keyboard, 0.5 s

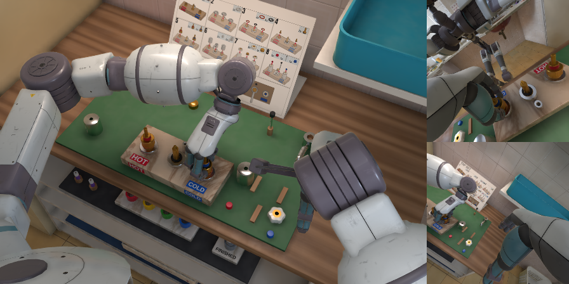R 169 678 403, 0 100 0, 39 0 92, 119, tips 21 -14 152, 30 130 154, 6 130 155. L -33 956 643, 0 100 -2, 53 1 85, 26, tips 21 -33 153, 34 -79 155, 9 -81 155. Base. Camera 1043, -1 80 60, 100 1 0

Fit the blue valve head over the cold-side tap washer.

L> a1 f1 w2 q5 z3 thumb -4 22 5 index 2 -12 3 middle 1 -11 4
